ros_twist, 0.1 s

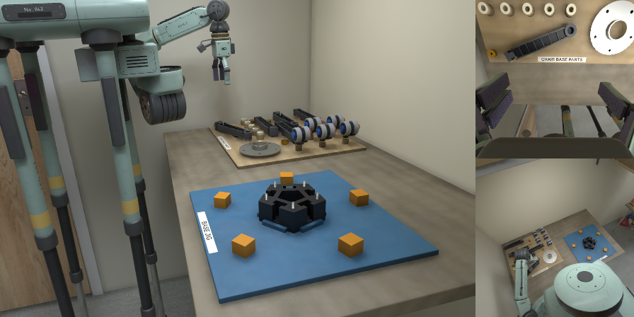R 463 210 235, 0 0 -100, 0 -100 0, 120. Base. Camera 181 -1065 419, 23 91 -35, 96 -26 -6

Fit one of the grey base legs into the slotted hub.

twist: {linear: {x: 0.000, y: 0.000, z: 0.000}, angular: {x: 0.00, y: 0.00, z: 0.00}}
gripper: {position: 0.120}
cmd_vel: {linear: {x: -0.004, y: -0.001}, angular: {z: 0.00}}
